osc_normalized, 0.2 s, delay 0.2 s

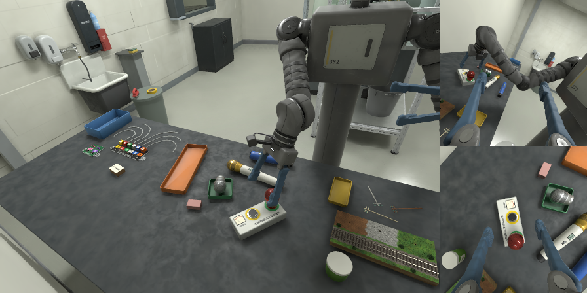R 673 -183 125, 29 -26 -92, -68 -73 -1, 100. L 406 135 313, 7 -100 -7, -96 -9 26, 124. Camera 1146 -48 661, -70 -39 -60, -41 91 -11

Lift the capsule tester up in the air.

[0.000, 0.000, 0.000, 0.000, 0.000, 0.000, -0.61, 0.000, 0.000, 0.000, 0.000, 0.000, 0.000, -1.00]
